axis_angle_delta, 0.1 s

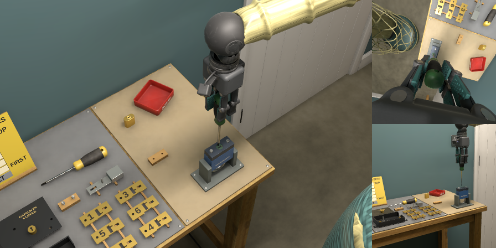R 520 220 303, 0 0 -100, 95 32 0, 31. Camera -180 530 1262, 57 -18 -80, -31 -95 0

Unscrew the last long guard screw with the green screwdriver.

position: 0.2 -0.6 0.2; rotation: -0.01 -0.01 -1.00 27.1; gripper: 1.7
